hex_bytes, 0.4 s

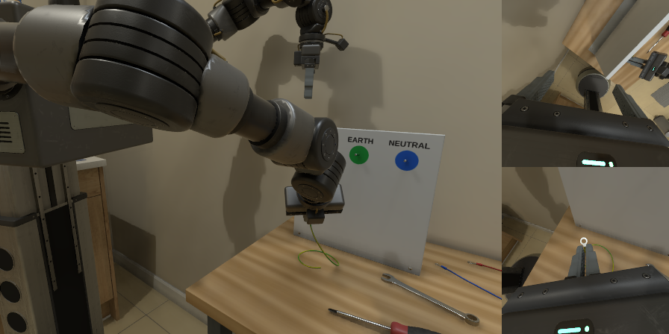R 141 252 581, 13 68 72, 99 -10 -8, 5. L 163 -29 789, 0 100 0, -21 0 -98, 110. Base. Camera 375, 0 23 97, 100 -2 0

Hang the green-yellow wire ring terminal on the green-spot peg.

92E94C6F864EB158DCFFF800800800800800800000800800800
